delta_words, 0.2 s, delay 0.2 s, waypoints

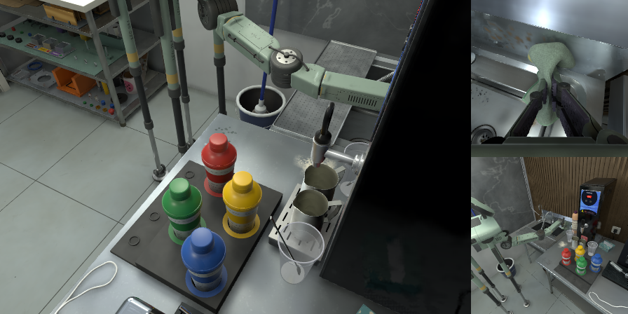R 643 761 716, 70 71 -10, -14 0 -99, 6. Base. Camera 1578, 0 73 68, 100 0 0

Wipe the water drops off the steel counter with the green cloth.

R up 10 tipaway 0 close 2 B500500500
